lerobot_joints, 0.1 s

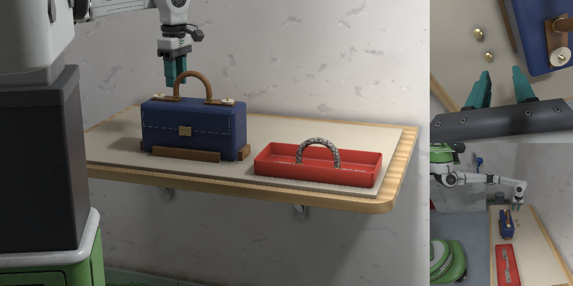R joints -20 76 85 82 -76 -94 -117, 818 -209 174, -1 0 -100, -83 55 1, 38. Torso joints 431. Base. Camera -962 -239 595, 95 -4 -32, -5 -100 -3
{"j1.pos": -20.4, "j2.pos": 76.4, "j3.pos": 84.6, "j4.pos": 81.9, "j5.pos": -76.1, "j6.pos": -93.6, "j7.pos": -116.9, "grip.pos": 41, "t1.pos": 431.2, "forward.pos": 0.0, "left.pos": 0.0, "turn_left.pos": 0.0}

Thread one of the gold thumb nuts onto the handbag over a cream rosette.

{"j1.pos": -15.8, "j2.pos": 74.0, "j3.pos": 84.4, "j4.pos": 71.7, "j5.pos": -73.0, "j6.pos": -90.3, "j7.pos": -120.6, "grip.pos": 41, "t1.pos": 430.2, "forward.pos": 0.0, "left.pos": 0.0, "turn_left.pos": 0.0}
